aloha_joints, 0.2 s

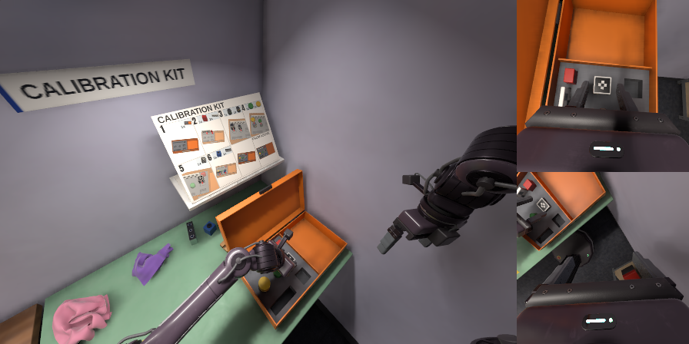R joints 23 124 -23 131 -71 26 122, 303 -413 323, 0 0 -100, 0 -100 0, 110. L joints 18 5 -53 90 -34 -55 33, 421 -169 77, 30 -50 -82, -86 -52 0, 51. Torso joints 798. Base. Head -9 39. Camera 139 -16 740, 77 -11 -63, -15 -99 0
[0.317, 0.092, -0.927, 1.575, -0.589, -0.961, 0.577, 0.46, 0.400, 2.173, -0.396, 2.294, -1.237, 0.451, 2.132, 1.00, 0.798, 0.000, 0.000, 0.000, -0.150, 0.680]

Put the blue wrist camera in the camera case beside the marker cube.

[0.272, 0.140, -0.912, 1.698, -0.591, -1.025, 0.616, 0.51, 0.401, 2.173, -0.395, 2.296, -1.237, 0.451, 2.134, 1.00, 0.798, 0.000, 0.000, 0.000, -0.150, 0.680]
